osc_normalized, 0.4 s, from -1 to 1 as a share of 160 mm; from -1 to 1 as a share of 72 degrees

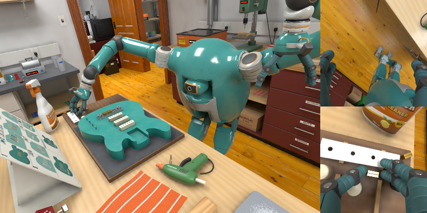R 527 -547 900, 52 -24 -82, -6 -97 24, 22, tips 0 -20 145, 12 19 147, -12 19 147. L 287 380 1134, 0 1 -100, 50 -87 0, 126, tips 0 75 145, 12 -74 147, -12 -74 147. Base. Camera 959 438 1397, -67 -57 -48, -60 79 -11

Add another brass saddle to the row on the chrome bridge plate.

[-0.003, -0.003, -0.012, 0.000, -0.002, -0.006, 0.75, 0.000, 0.027, -0.003, 0.000, -0.034, -0.002, 0.000, 0.000, 0.000, 0.000, 0.000, 0.000, 0.000, 0.000, 0.000, -1.00, 0.000, 0.000, 0.000, 0.000, 0.000, 0.000, 0.000, 0.000, 0.000, 0.000, 0.000, 0.000]
